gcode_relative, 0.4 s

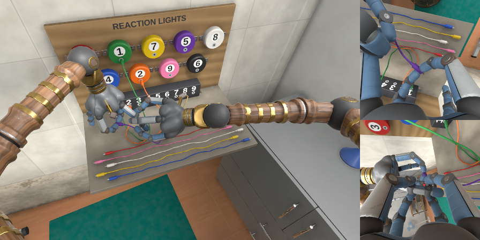R 684 133 217, 49 80 -34, -73 16 -67, 37, tips 0 -27 179, 29 0 179, 0 29 179, -29 0 179. L 731 208 161, -10 -16 -98, -84 54 0, 7, tips 0 13 162, 116 0 177, 0 -13 162, -116 0 177. Base. Camera 169 184 821, 60 -24 -77, -33 -94 4

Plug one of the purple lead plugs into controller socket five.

T1 G91 G1 X21.9 Y33.8 Z-29.7 A0.0 B0.2 C0.8 S23.9
T1 M100 (thumb) 0.0 3.4 -1.0
T1 M100 (index) -2.6 0.0 -1.4
T1 M100 (middle) 0.0 -2.4 -0.8
T1 M100 (ring) 3.1 0.1 -1.4
T2 G91 G1 X0.0 Y0.1 Z0.0 A0.0 B0.0 C0.0 S0.0
